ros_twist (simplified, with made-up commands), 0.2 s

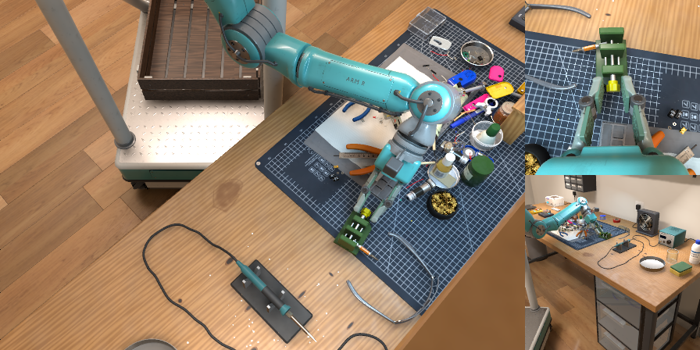R 788 443 32, 56 -42 -72, -55 -83 5, 24. Camera 1132 247 858, -45 -1 -89, -1 100 -1

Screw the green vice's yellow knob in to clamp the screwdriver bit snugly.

twist: {linear: {x: 0.007, y: 0.015, z: -0.003}, angular: {x: -1.14, y: 0.76, z: -0.02}}
gripper: {position: 0.024}
